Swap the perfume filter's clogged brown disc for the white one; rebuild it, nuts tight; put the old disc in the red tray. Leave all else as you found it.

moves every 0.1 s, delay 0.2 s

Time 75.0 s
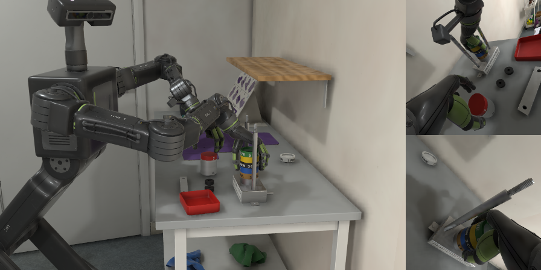C516 R537617579503599486599499510054t515510625i521579625m504580625r488580622l472577609e476576514 L502614621500600499410501543068t515495624i523412626m506412625r490460566l479461559e460552705

Rt500511499i500495499m500498499r500496500
R498498499t501519498i500491499m500496499
R499495499t501521497i500489499m500494499
R499492499t501522496i499486498m500491498r500497500l501498500
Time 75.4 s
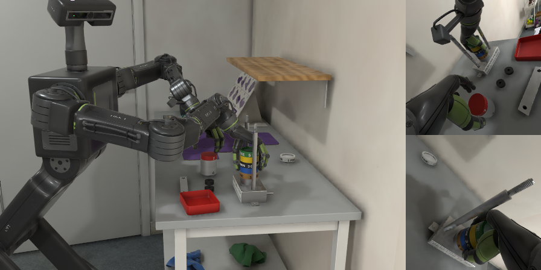C516 R537617579503599486599499510052t515512625i521578625m504579625r488575622l472575609e476576514 L502614621500600499410501543068t515495624i523412626m506412625r490460566l479461559e460552705

R499490499m500490498
R499490499i499485498
R499492499t501522496r500497499l500499500
hold
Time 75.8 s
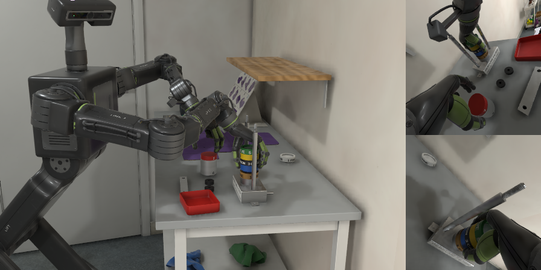C516 R537615579503599486599499510050t515514624i521578625m504579625r488573622l473574609e476575514 L502614621500600499410501543068t515495624i523412626m506412625r490460566l479461559e460552705

hold
hold
R496494499
R491490499
